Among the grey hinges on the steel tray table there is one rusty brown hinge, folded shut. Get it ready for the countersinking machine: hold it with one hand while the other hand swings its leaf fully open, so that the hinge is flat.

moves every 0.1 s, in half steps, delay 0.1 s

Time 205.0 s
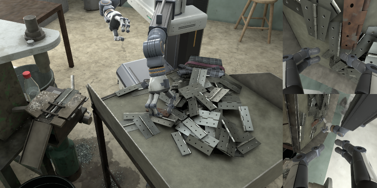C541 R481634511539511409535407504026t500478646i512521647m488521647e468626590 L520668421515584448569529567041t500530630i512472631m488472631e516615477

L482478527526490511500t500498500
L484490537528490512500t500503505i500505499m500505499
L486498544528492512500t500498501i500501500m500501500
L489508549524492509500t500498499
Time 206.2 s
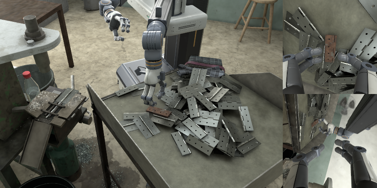C541 R481634511539511409535407504026t500478646i512521647m488521647e468626590 L514670438507597479557514581035t500526630i512475631m488475631e516611476

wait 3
L500510500501500498500
L501524496501500496500
L504534495
L506534496501500498500
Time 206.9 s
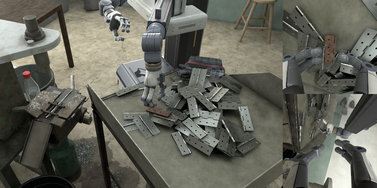C541 R481634511539511409535407504026t500478646i512521647m488521647e468626590 L514673437508597479558512581035t500526630i512475631m488475631e515615474

L505526498
L503518499
L502510501
L502508501
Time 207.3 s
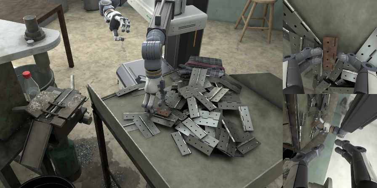C541 R481634511539511409535407504026t500478646i512521647m488521647e468626590 L515679436509597480558512581035t500526630i512475631m488475631e516619473

L502504501
L502504501
hold
hold
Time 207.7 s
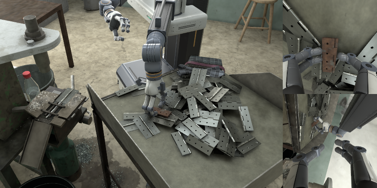C541 R481634511539511409535407504026t500478646i512521647m488521647e468626590 L516681436509597480558512581035t500526630i512475631m488475631e516620473

hold
hold
Lt500496500i500504500m500504500
Lt500495500i500505500m500505500
Li500500501m500505500
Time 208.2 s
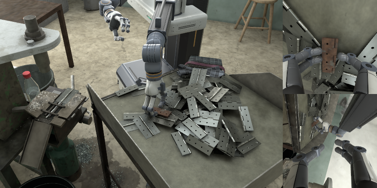C541 R481634511539511409535407504026t500478646i512521647m488521647e468626590 L516681436509597480558512581032t500525630i512476630m488476631e516620473

Lt500499499i500502499m500502499
Lt500499498
Lt500498498i500504498m500503498
Li500503499m500503499
hold
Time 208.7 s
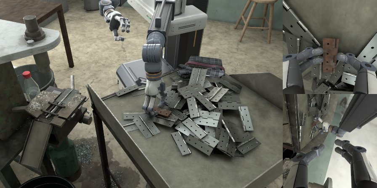C541 R481634511539511409535407504026t500478646i512521647m488521647e468626590 L515681436509597479558512581029t500524629i512478630m488478630e516620473

hold
L502500501
hold
hold
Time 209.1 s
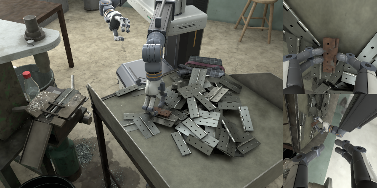C541 R481634511539511409535407504026t500478646i512521647m488521647e468626590 L516681436509597479558512581029t500524629i512478630m488478630e516620473

L504502499
L508500496
L513500494
L514498492
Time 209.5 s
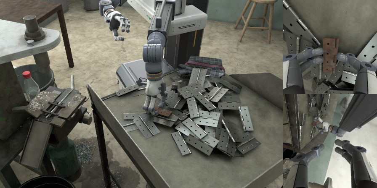C541 R481634511539511409535407504026t500478646i512521647m488521647e468626590 L517681435509597479558512581029t500524629i512478630m488478630e517620472

L513498494
L511498493
L510498495
L508498496
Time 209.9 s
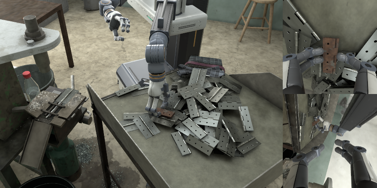C541 R481634511539511409535407504026t500478646i512521647m488521647e468626590 L519680434509597479558512581029t500524629i512478630m488478630e518620471

L505498498
hold
hold
hold
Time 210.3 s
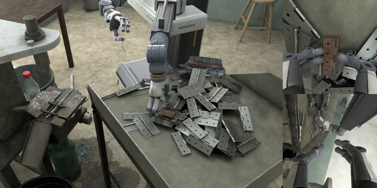C541 R481634511539511409535407504026t500478646i512521647m488521647e468626590 L519680434509597479558512581029t500524629i512478630m488478630e519620471

L501494503
L499490502
L496486505
L488484509t500496499i500503499m500503499
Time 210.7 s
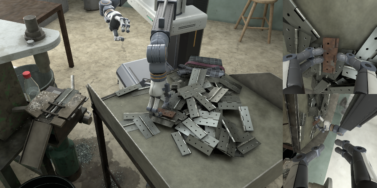C541 R481634511539511409535407504026t500478646i512521647m488521647e468626590 L519679434509597480558512581029t500524629i512478630m488478630e519619471

L479488516503504503500
L472492524504506508500t500495498i500504499m500504499
L466494528506510513500t500494498i500505499m500505499
L463496531507514515500m500505498
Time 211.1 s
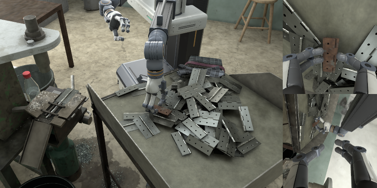C541 R481634511539511409535407504026t500478646i512521647m488521647e467626590 L513678439502598483561513578028t500524630i512478631m488478631e517617474

L461498531509516516500t500493497i500506498m500506498
L461500531509516516500t500492496m500507497
L463500527507514515500
L466500524506512513500t500491496i500507497
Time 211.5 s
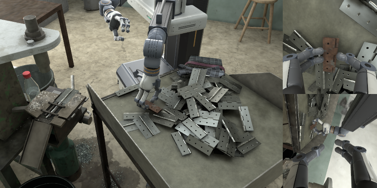C541 R481634511539511409535407504026t500478646i512521647m488521647e467626590 L505679444491599488567515572028t500524630i512478631m488478631e517617476

L472500518505508510500
L480498514t500490495i500508496m500508496
L488498509501502503500
Lt500489495i500509496m500509496
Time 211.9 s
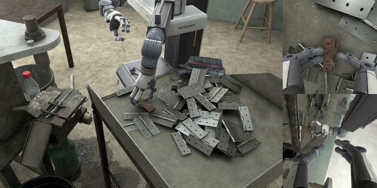C541 R481634511539511409535407504026t500478646i512521647m488521647e468626590 L501679447486599491569516570028t500524630i512478631m488478631e515618477

hold
Lt500488494i500510496m500510496
hold
L504496499t500487493i500511495m500511495
L508498496
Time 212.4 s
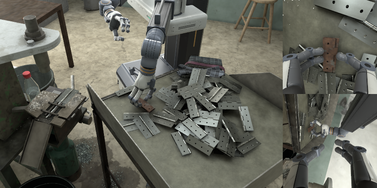C541 R481634511539511409535407504026t500478646i512521647m488521647e468626590 L500679447486599491570516570028t500523630i512478631m488478631e515618477

L511500493503500499500t500486493i500512495m500512495
L511500493504500495500
L511498493504500495500t500485491m500513494
L510496495
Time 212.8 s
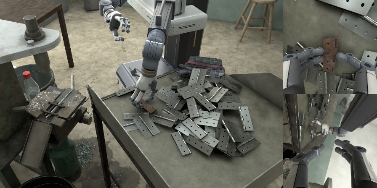C541 R481634511539511409535407504026t500478646i512521647m488521647e468626590 L503680446487599493570514570028t500524630i512479631m488479631e516619474

L515496493501500498500t500484491i500513494
L516496491
L516494491t500483490i500514493m500514493
L515494493
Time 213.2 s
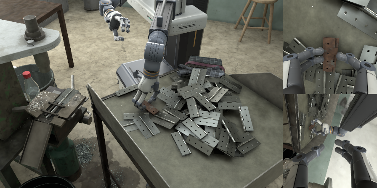C541 R481634511539511409535407504026t500478646i512521647m488521647e468626590 L505680444489599494570512570028t500524630i512479631m488479631e518619472

L514494492t500482489
L511494493t500481489i500515493m500515492
L510494495
hold
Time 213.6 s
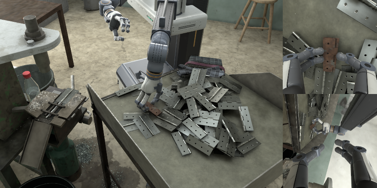C541 R481634511539511409535407504026t500478646i512521647m488521647e468626590 L508680442489599494570512570028t500523630i512479631m488478631e520618470

Lt500480488i500516492m500516492
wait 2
L499494504
L495492507
L492490510
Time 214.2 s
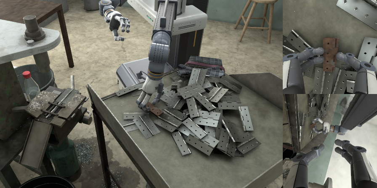C541 R481634511539511409535407504026t500478646i512521647m488521647e468626590 L508680442489599494570512570028t500523630i512479631m488478631e520618471

L490486511
L490478511
R502498501 L492470510
R505500491 L494460511
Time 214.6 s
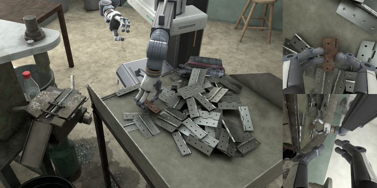C541 R481634511539511409535407504026t500478646i512521647m488521647e468626590 L506677444489599494570512570028t500523630i512479631m488478631e518615472

R509502480 L494450511499502502500
R515506469 L492436516498506506500
R518508462 L493426525497512509500
R523510455 L493418538494522517500
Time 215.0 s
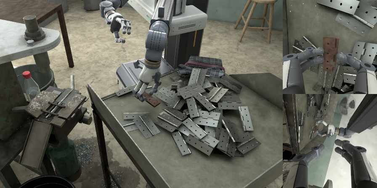C541 R484635505539511409535407504026t500478646i512521647m488521647e469627584 L505666446486599493572515568028t500523630i512479631m488478631e519605476

R524512451 L488418551490528522500
R526512448 L486424561489530526500
R523512449 L486432567489530524500
R521510454 L487446565493524519500
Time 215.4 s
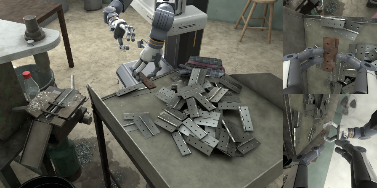C541 R489638494539511409535406504026t500478646i512521647m488521647e473630573 L502650457469595491580531552028t500523630i512479631m488479631e526595489

R517508464 L488460557495516513500
R513504475 L491472543497510509500
R508502484 L493480530498506506500
R505498493 L498488516
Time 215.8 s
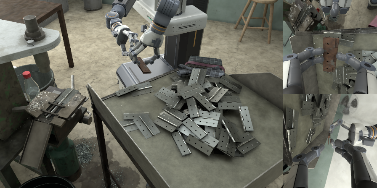C541 R492640487539511409535407504026t500478646i512521647m488521647e475631567 L500643468460591491582540541028t500523630i512479631m488479631e528592498

L500494506
hold
hold
hold
hold
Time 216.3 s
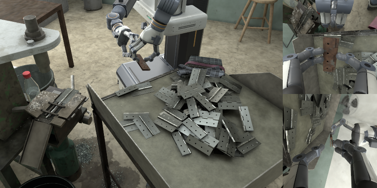C541 R492640486539511409535406504026t500478646i512521647m488521647e475631567 L499642469459591492582540541028t500523630i512479631m488479631e528591498

L499498502
hold
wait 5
R507496488501500496500
R512494472502500494500
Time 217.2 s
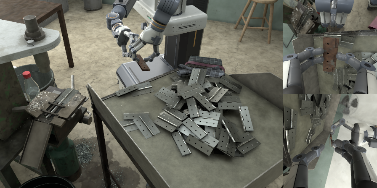C541 R492640486539511409535406504026t500478646i512521647m488521647e475631566 L499642469459591492582540541028t500523630i512479631m488479631e528592498

R516496463502500494500
R517498466
R515500471
R512500479
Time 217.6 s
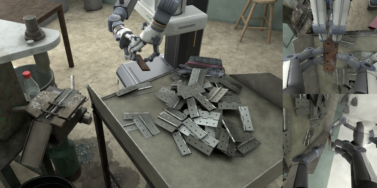C541 R495640479540511409532405503026t500478646i512521647m488521647e477631558 L499642469459591492582540541028t500523630i512479631m488479631e528592498

R506500489 Lt500480487i500516493
hold
R499496502
hold
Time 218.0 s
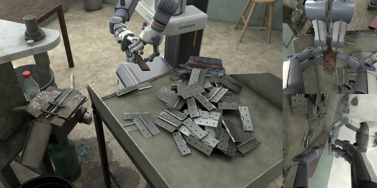C541 R496641476540511409532405503026t500478646i512521647m488521647e478632557 L499642469459591492582540541028t500523630i512479631m488479631e528592498

Rt500504500i500495500m500495500
Rt500505500
Rt500505500i500494500m500494500
Rt500505500i500494500m500494500
Rt500505500i500494500m500494500
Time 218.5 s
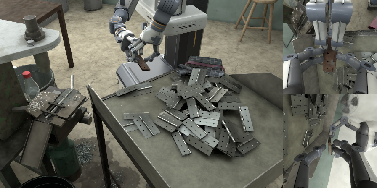C541 R496641476540511409532405503016t500482646i512516647m488516647e478632557 L499642469459591492582540541028t500523630i512479631m488479631e528592498

Rt500505500i500494500m500494500
Rt500505500i500494500m500494500
Rt500505500i500494500m500494500
Rt500501499i500498499m500498499
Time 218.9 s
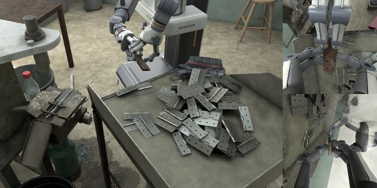C541 R496641476540510409532405503005t500488646i512510648m488510648e478632557 L499642469459591492582540541028t500523630i512479631m488479631e528592498

Rt500512494i500490495m500490495
Rt500523487i500482490m500482490
Rt500530482i500476487m500476487
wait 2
Lt500489494i500508497m500508497
Lt500500499i500501500m500501500
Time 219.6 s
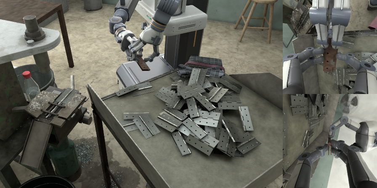C541 R496641476540510409532405503002t500490645i512508646m488508646e478632557 L499642469459591492582540541028t500523630i512479631m488479631e528592498

Lt500502500i500499500m500498500
Lt500503500i500497500m500497500
Lt500504500i500495500m500495500
Lt500506500i500493500m500493500
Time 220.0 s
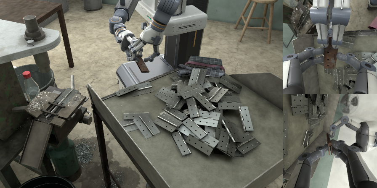C541 R496641476540511409532405503001t500490644i512509646m488509647e478632557 L499642469459591492582540541032t500525630i512477631m488477631e528592498

Lt500505499
Lt500503499m500497499
Li500499499
hold
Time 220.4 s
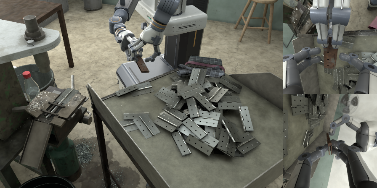C541 R496641476540511409532405503001t500490644i512509646m488509647e478632557 L499642469459591492582540541042t500530629i512471630m488471630e528592498

hold
Lt500499500
hold
L501494503
L504486501
L509474499
R501496503506500489500 L515466495504488501500
R501496503515504465500 L519464490512464502500
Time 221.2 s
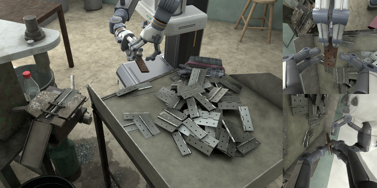C541 R496641476540511409531405502001t500490644i512509646m488509647e478631557 L501639468459591492582540541042t500530629i512471630m488471630e530588498

R499496502526508441500 L516472485522438504500
R499498502536510419500 L513486481528416504500
R500496500542510409500 L510496484533404503500
R499496502543512405500 L506498489533400503500
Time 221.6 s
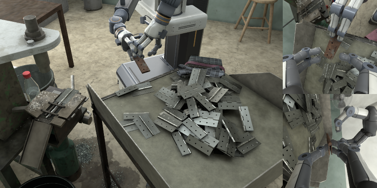C541 R496641476540511409485403482001t500490644i512509647m488509647e478631556 L504635464462592488550531581042t500530629i512471630m488471630e530585496

R499496502543512405500 L502496494533400503500
R501496503542512402500t500527484i500476487m500476487 L500496500533400503500
R501498503542512402500 L499496504533400503500
R501498503544512403500 L497496508532400505500
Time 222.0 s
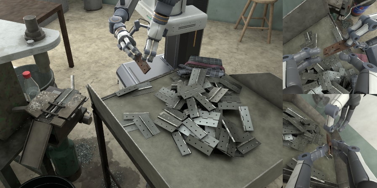C541 R496641476540511409426444461001t500490644i512509647m488509647e478632557 L504635463470595486482509598042t500530629i512471630m488471630e526584496

R499496502543512405500 L494496511532400505500
R499494502543512405500 L493496512535400504500
R499496502544512403500 L495494515535400504500
R501496503542512402500 L494494517533400503500
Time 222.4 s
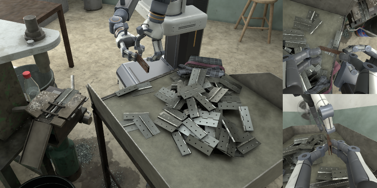C541 R496641476540511409409517462001t500490644i512509647m488508646e478631557 L504635465476597491422487561042t500530629i512471630m488471630e523582495

R501498503541512404500 L492494521533400503500
R501498503543512405500 L491494518535398504500
R500496500540510413500 L490500516531408503500
R500494500533508427500 L489512513526424503500
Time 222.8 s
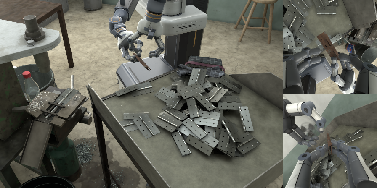C541 R496641476540511409442580484001t500490644i512509647m488509647e478631556 L502635469479598498403478490042t500530629i512471630m488471630e520582493

R499496502520506450500 L490514509516448502500
R501496503509504476500 L496506505508476501500
L499500502502494501500
R501496503500500500500
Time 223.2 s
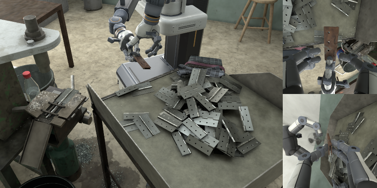C541 R496641476540511409468595497001t500490644i512509647m488509647e478632557 L500637470478598502411481459042t500530629i512471630m488471630e520584493

L501496503
hold
hold
hold
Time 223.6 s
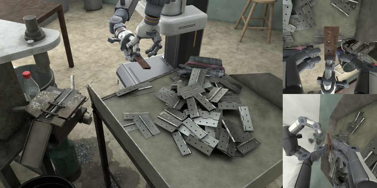C541 R496641476540511409468595497001t500490644i512509647m488509647e478632557 L501637470478597502411480459042t500530629i512471630m488471630e520584493

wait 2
L497506503495498496500
L492514504489496494500
L492516504489496494500
L493516502493498495500
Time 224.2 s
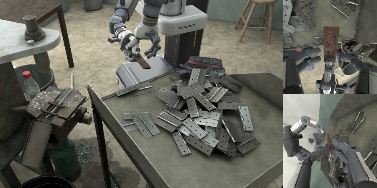C541 R496641476540511409468595497001t500490644i512509647m488509647e478632557 L500640470481598496411481458042t500530629i512471630m488471630e517586496

L496512501
L497506501
hold
L499498502
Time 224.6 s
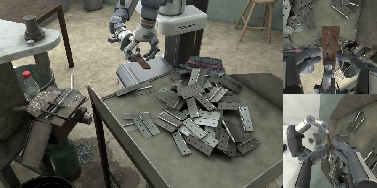C541 R496641476540511409468595497001t500490644i512509647m488509647e478632557 L499642470482598495411481458042t500530629i512471630m488471630e516588497

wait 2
L501498503t500495500i500505500m500505500
hold
Li500505500m500505500
Rt500526485i500475486m500475486 L499498502t500497500i500505500m500505500
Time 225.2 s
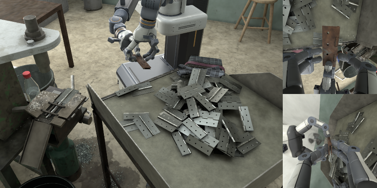C541 R496641476540511409468595497001t500490644i512509647m488509647e478632557 L499642470482598495411481458033t500526629i512476630m488476630e516588497

Li500505500m500505500
Lt500498500i500502500m500500501
Lt500499499i500502499m500503499
hold
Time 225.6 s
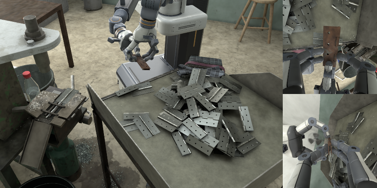C541 R496641476540511409468595497001t500490644i512509646m488508646e478632557 L499642470482598495411481458029t500524629i512478631m488477631e516588497

Lt500498499i500503499m500505498
Lm500504499
hold
hold
Lt500497499
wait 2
Rt500514493i500487494m500487494
Rt500499500i500499500m500499500
Rt500499500i500501500m500501500
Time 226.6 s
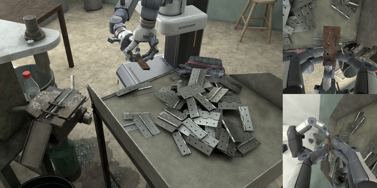C541 R496641476540511409468595497002t500490645i512509647m488509647e478632557 L499642470482598495411481458029t500524629i512479631m488478630e516588497

Rt500498500i500503500m500502500
Rt500497500i500504500m500503500 Lt500497498i500504498m500504499
Rt500496500i500505500m500506500 Lt500496498i500504499m500506498
Rt500496499i500504499m500505499 Lt500496499i500504499
